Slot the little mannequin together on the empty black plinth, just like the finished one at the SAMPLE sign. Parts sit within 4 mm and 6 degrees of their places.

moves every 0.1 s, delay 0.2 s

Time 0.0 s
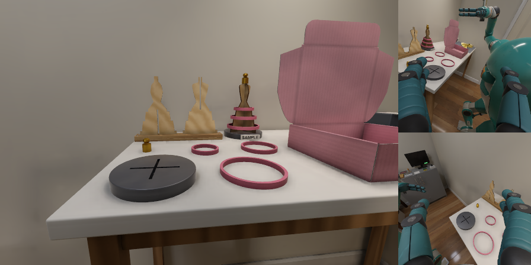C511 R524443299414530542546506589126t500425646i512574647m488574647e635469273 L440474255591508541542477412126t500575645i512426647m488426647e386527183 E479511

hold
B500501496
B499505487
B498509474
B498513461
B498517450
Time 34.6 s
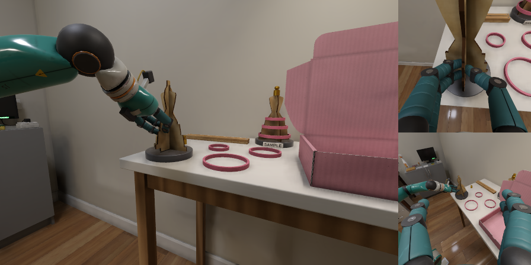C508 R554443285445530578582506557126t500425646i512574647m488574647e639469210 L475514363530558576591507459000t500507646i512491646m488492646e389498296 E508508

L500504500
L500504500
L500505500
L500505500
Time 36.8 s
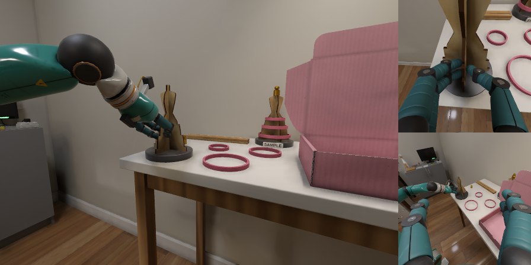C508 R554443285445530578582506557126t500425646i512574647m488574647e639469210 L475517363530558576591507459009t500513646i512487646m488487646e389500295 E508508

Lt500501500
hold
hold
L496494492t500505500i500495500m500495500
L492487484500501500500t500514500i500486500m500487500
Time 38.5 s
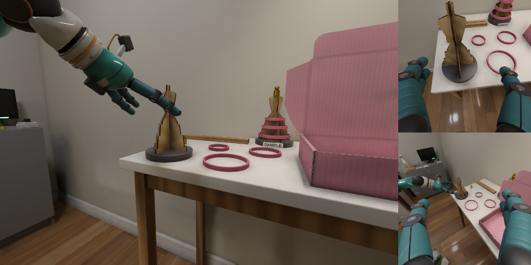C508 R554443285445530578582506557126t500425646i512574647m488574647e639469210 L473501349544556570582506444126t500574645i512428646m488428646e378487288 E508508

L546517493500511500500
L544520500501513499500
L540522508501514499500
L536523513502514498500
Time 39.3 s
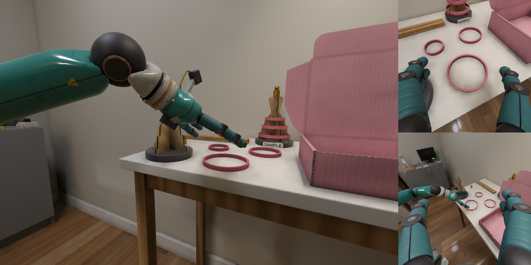C508 R554443285445530578582506557126t500425646i512574647m488574647e639469210 L510517348565554553559508420126t500574645i512428647m488427646e401505302 E508508

L503510503
hold
L500500500
hold
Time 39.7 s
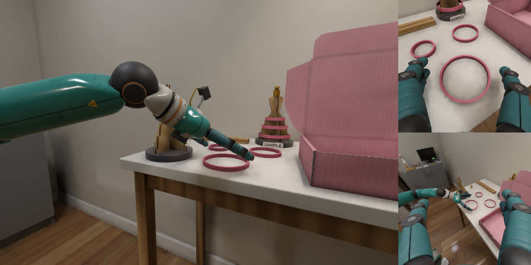C508 R554443285445530578582506557126t500425646i512574647m488574647e639469210 L514523350569553550554508416126t500574645i512428647m488427646e403508302 E508508

hold
L500502500
L501504501
L501506501
L501506501
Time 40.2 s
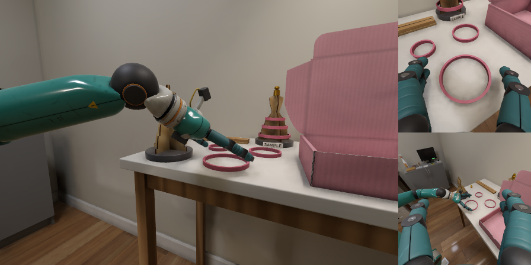C508 R554443285445530578582506557126t500425646i512574647m488574647e639469210 L514524350569553550554508417126t500574645i512428647m488427646e403508302 E508508

L502505501
L502505501
L502505501
L501505501
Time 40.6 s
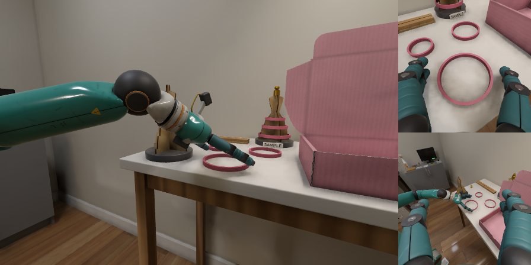C508 R554443285445530578582506557126t500425646i512574647m488574647e639469210 L515526351569553550555508417126t500574645i512428647m488427646e404509302 E508508

L501505501
L501505501
L501505500
L500504500
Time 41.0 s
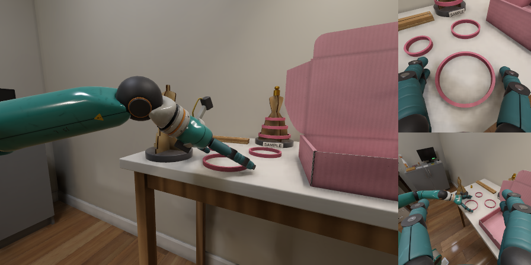C508 R554443285445530578582506557126t500425646i512574647m488574647e639469210 L515528351569553550554508417126t500574645i512428647m488427646e405511301 E508508

L500504500
L500504501
L500500500
hold
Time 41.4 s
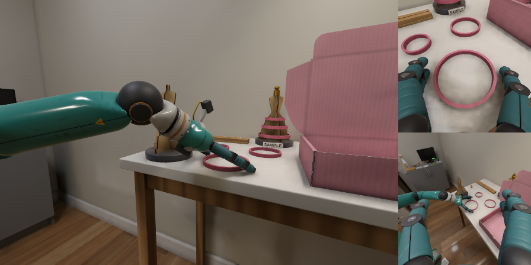C508 R554443285445530578582506557126t500425646i512574647m488574647e639469210 L516530351569553550554508417126t500574645i512428647m488427646e405512301 E508508

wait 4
L500501501t500498500i500501500m500502500
L500502501t500490500i500510500m500511500
L500502500t500487500i500512500m500512500
Lt500488501i500511500m500512500
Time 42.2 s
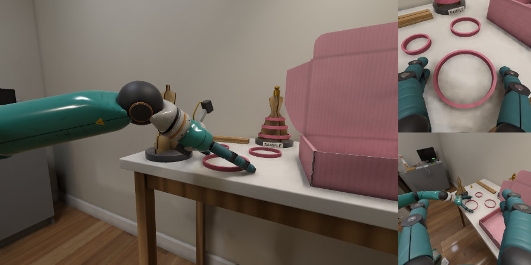C508 R554443285445530578582506557126t500425646i512574647m488574647e639469210 L516530351569553550554508417126t500574645i512428647m488428646e405512301 E508508

Lt500490501i500510500m500511500
Lt500502501i500499500m500502501
Lt500498502i500499501m500504502
Lt500496502i500499501m500505502
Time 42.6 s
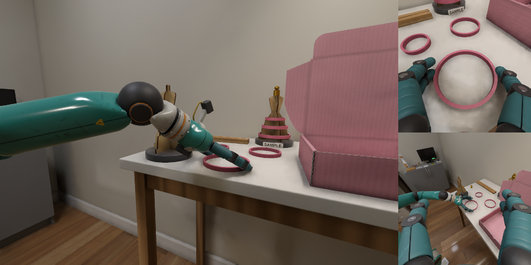C508 R554443285445530578582506557126t500425646i512574647m488574647e639469210 L516530351569553550554507416107t500565645i512442647m488439646e405512301 E508508

Lt500494501i500505500m500508501
Lt500493501
L500500500
L499490501t500492501i500502500m500508501
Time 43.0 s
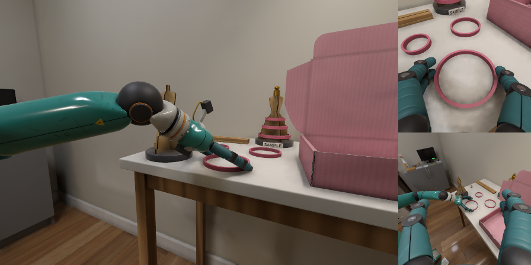C508 R554443285445530578582506557126t500425646i512574647m488574647e639469210 L516530351569553550554508416107t500565646i512442648m488439647e405512301 E508508

L497478502500501500500m500509501
L494465505500503500500i500502500m500510501
L491457508500505501500
L488453510499506502500
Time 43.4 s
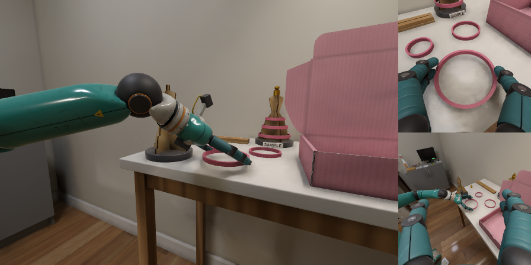C508 R554443285445530578582506557126t500425646i512574647m488574647e639469210 L515525352569553549554508416103t500563646i512446647m488439647e404509302 E508508

L487452510499506502500
L487451510499506501500
L488451510499506501500
L488453511499506501500t500494500i500503500m500506500
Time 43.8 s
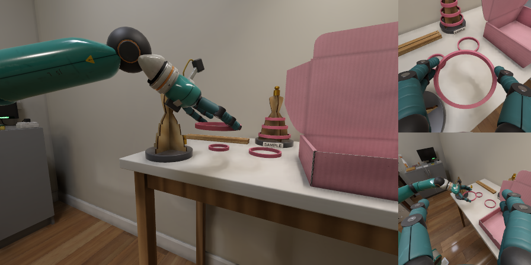C508 R554443285445530578582506557126t500425646i512574647m488574647e639469210 L510505356571555543547508412103t500563646i512447647m488439647e400493306 E508508

L487458510499506501500t500500498i500500499m500499499
L492475506t500498498
Lt500500499i500500499m500499499
L500500500t500499500i500499500m500499500
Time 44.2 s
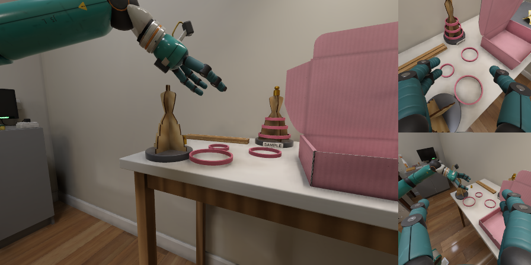C508 R554443285445530578582506557126t500425646i512574647m488574647e639469210 L504485360574557536539508408088t500555647i512449647m488450647e400481308 E508508

Lt500499500m500499500
R499500499
R495498496500499499500
R488496489499497497500
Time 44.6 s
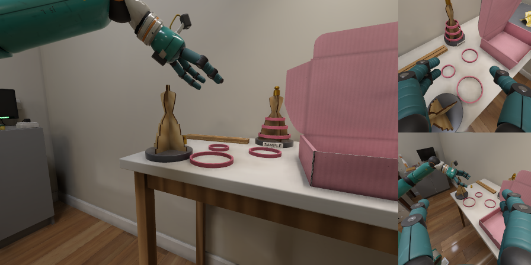C508 R554443285445530578582506557126t500425646i512574647m488574647e639469210 L504483360574557535538508408089t500554646i512448647m488448647e400480308 E508508

R484495485498495496500e499487512
R488496489e499491511
R495498495
hold
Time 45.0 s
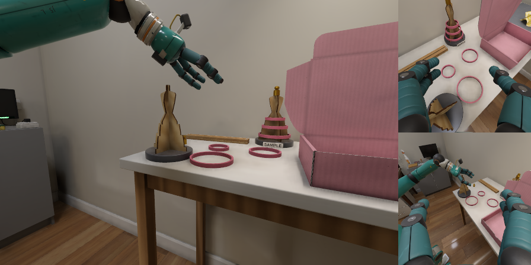C508 R549442281443533575580504560126t500425646i512574647m488574647e639465213 L504483360574557536538508408089t500554645i512447647m488448647e400480308 E508508

hold
hold
L492498492
L482495484499499500500
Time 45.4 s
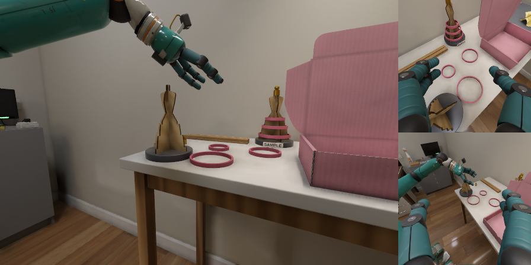C508 R548441280442534574580503560126t500425646i512574647m488574647e639464214 L504483360574557536538508408089t500554645i512447647m488448647e400480308 E508508

R499500500 L472494478498498499500
L464496475498498499500
L457500477498498499500
L453503482498498499500
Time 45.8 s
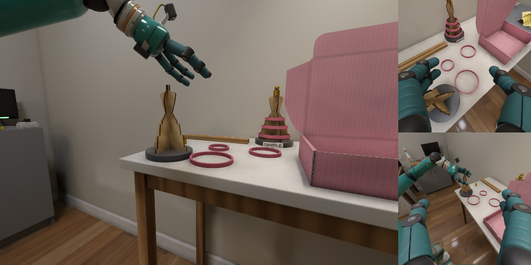C508 R548441280442534574580503560126t500425646i512574647m488574647e639464214 L494481353574557536541506409089t500554645i512447647m488448647e392479303 E508508

L452508489498498499500
L452513495498498499500
L455515500498498499500e477479459
L461515504
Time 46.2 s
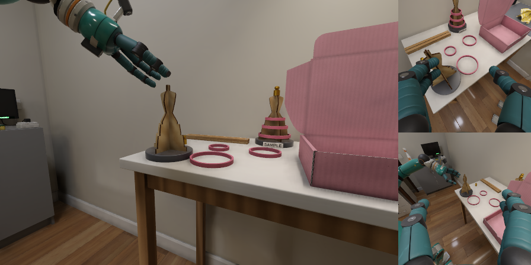C508 R548441280442534574580503561126t500425646i512574647m488574647e639464214 L474484346573557537544503410089t500554645i512447647m488448647e375474285 E508508

L471512505499499500500
L480509504
L489505502
hold
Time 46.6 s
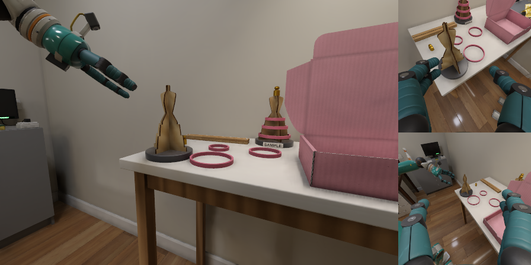C508 R548441280442534574580503560126t500425646i512574647m488574647e639464214 L458490347573557538546501411089t500554645i512447647m488448647e367467270 E508508

hold
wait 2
B500503498
B499507494
B498512490
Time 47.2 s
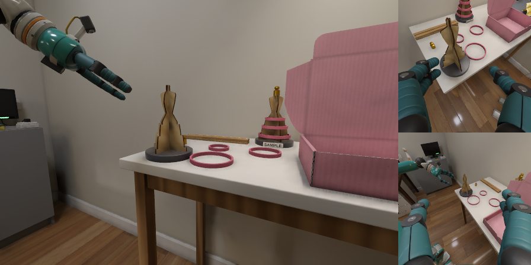C508 R548441280442534574580503560126t500425646i512574647m488574647e639464214 L457490347573557538546500411089t500554645i512447647m488448647e366466268 E508508

B497517487
B497521483
B497525480
B496528477
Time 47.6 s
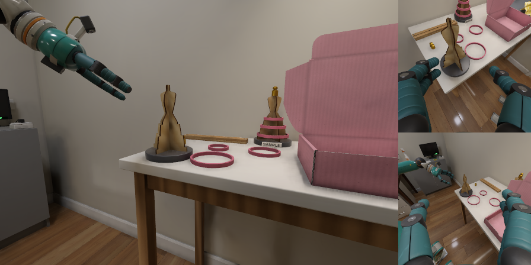C508 R553441276443534575580504559126t500425646i512574647m488574647e643464208 L462490344573557537545501410089t500554645i512447647m488448647e370466267 E508508

B496531475
B496533473
B496535472
B495536471
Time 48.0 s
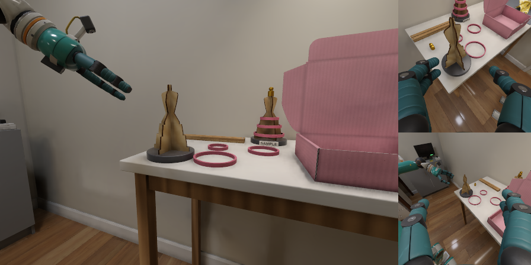C508 R546440275443534575581503559126t500425646i512574647m488574647e636463208 L456489344573557536544501410089t500554645i512447647m488448647e364465267 E508508

B495537471
B495536471
B496535472
B496533473
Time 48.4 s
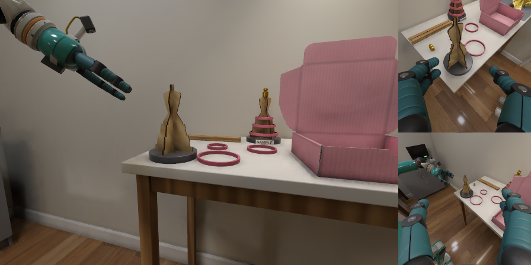C508 R546440275444534576581503559126t500425646i512574647m488574647e636463207 L456490345574557536544500410089t500554645i512447647m488448647e364465268 E508508

B496531475
B496528477
B497524480
B497520483
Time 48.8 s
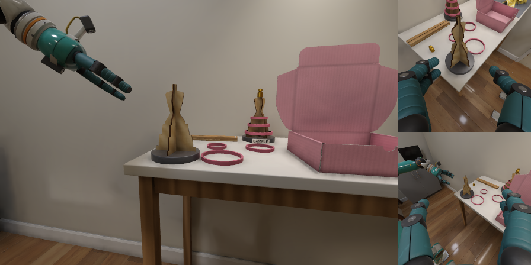C508 R550440276443534575580503560126t500425646i512574647m488574647e641463209 L459489344573557537545500411089t500554645i512447647m488448647e368465265 E508508

B498516487
B498512491
B499507495
hold
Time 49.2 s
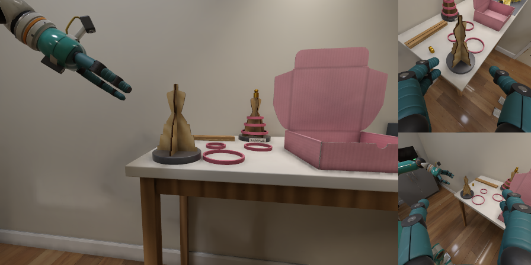C508 R550440274443534575580503560126t500425646i512574647m488574647e641463208 L459489342573557537545500411089t500554645i512447647m488448647e368465264 E508508

hold
hold
hold
hold
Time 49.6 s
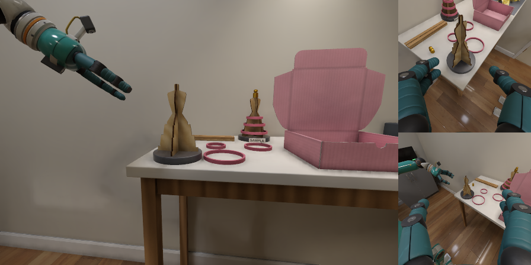C508 R548442275442534574579503561126t500425646i512574647m488574647e639465209 L456492342573557538546500411089t500554645i512447647m488448647e366467263 E508508

hold
hold
R500500501
R499501504
R499504511
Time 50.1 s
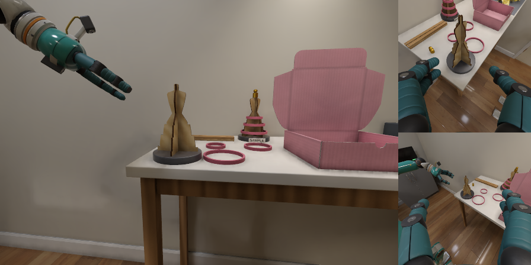C508 R550440275442534574580503560126t500425646i512574647m488574647e641463208 L459489342573557538546500411089t500554645i512447647m488448647e368465264 E508508

R499506516e499494496
R499506515e499494496
R499504509e499496498
hold
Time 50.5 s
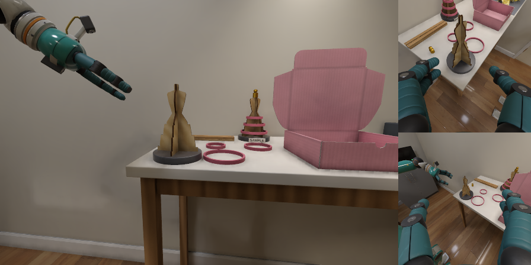C508 R550442280442534574580504560126t500425646i512574647m488574647e641461208 L459489342573557538546500411089t500554645i512447647m488448647e368465264 E508508

hold
hold
hold
R510506503t500502501i500499501m500499501
R521512507501500501500t500506502i500496501m500496501e502521481
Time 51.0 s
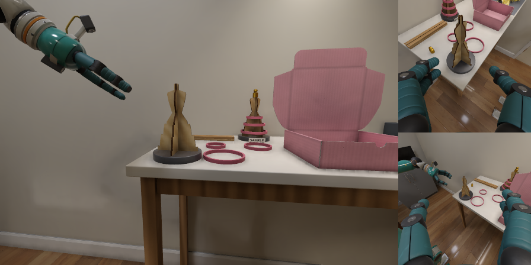C508 R550442281442534574580504560126t500425646i512574647m488574647e641460208 L459489342573557538546500411089t500554645i512447647m488448647e368465264 E508508

R531518510502500502500t500502500i500499500m500499500e500529472
R538523511502500502500t500504501i500497501m500497501
R542525512502500502500t500497499i500501499m500501499
R542525513502500502500i500501499m500501499
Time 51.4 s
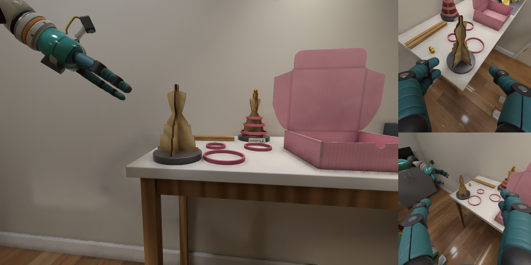C508 R558448284442532575579504561125t500429647i512571648m488571648e641469200 L459489342573557538546501411089t500554645i512447647m488448647e368465264 E508508

R542526515502500502500
R540528517503500501500t500499499
R535529520502499501500
R529530523501499500500
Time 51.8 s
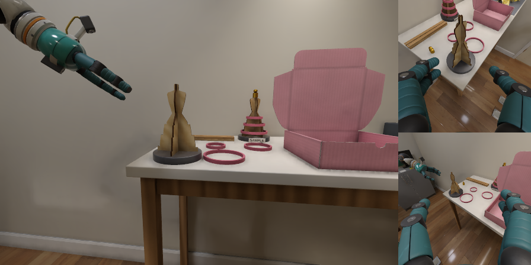C508 R576458290440527575579505561126t500427646i512572647m488572647e639486191 L459489342573557538546500411089t500554645i512447647m488448647e368465264 E508508

R520530526501498499500e500508508
R510530529501497498500
R499529533500497497500
R489527535499497496500
